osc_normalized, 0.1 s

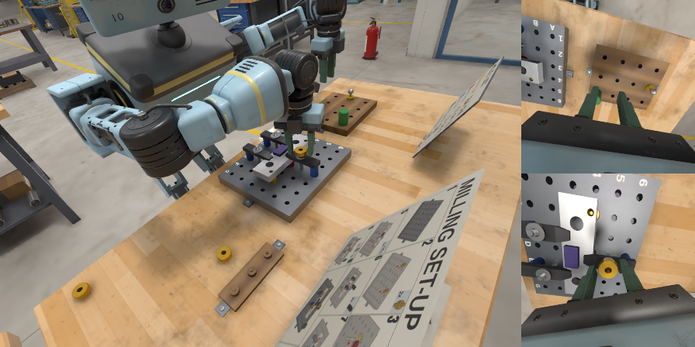R 476 59 98, 0 0 -100, 93 38 0, 42. L 379 343 168, -1 0 -100, -2 100 0, 34. Base. Camera 812 -376 508, -58 49 -65, 73 66 -15

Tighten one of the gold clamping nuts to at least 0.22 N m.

[0.000, 0.000, 0.000, -0.006, -0.005, 0.341, 0.23, 0.000, 0.000, 0.000, 0.000, 0.000, 0.000, 0.38, 0.000, 0.000, 0.000]
